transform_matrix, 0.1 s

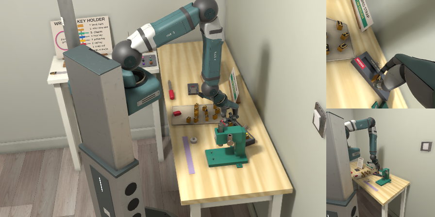R 454 -179 73, -11 -13 -99, 97 -22 -8, 8, tips 15 31 125, 15 64 125, 6 44 68. Base. Camera -763 -1200 1275, 52 64 -57, 74 -67 -7
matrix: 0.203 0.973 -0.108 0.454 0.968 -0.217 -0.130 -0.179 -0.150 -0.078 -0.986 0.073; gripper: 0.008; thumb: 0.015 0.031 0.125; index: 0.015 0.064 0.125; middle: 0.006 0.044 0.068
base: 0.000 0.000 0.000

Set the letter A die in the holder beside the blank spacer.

matrix: 0.270 0.955 -0.125 0.465 0.951 -0.285 -0.121 -0.222 -0.151 -0.086 -0.985 0.073; gripper: 0.000; thumb: 0.015 0.036 0.124; index: 0.016 0.059 0.124; middle: 0.006 0.044 0.069
